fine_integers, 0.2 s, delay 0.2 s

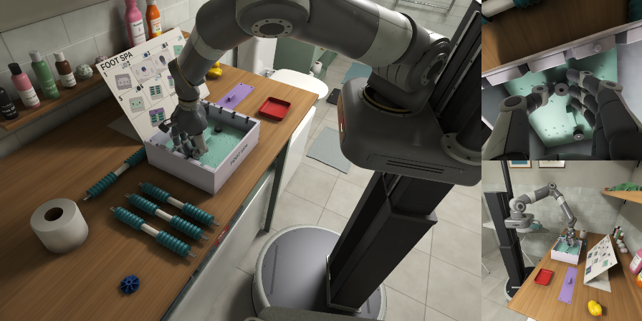R 573 -4 75, 2 -1 -100, 78 -62 2, 23, tips 0 -25 176, 30 17 178, 0 22 175, -30 30 178. Base. Camera 317 683 731, 10 -71 -69, -98 -19 6
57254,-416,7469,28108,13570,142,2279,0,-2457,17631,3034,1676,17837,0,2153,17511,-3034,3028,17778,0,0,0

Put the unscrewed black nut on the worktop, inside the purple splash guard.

57324,-464,7734,28101,13566,147,779,0,-1683,17361,3034,1695,17765,0,1282,17213,-3034,2994,17796,-8,0,0
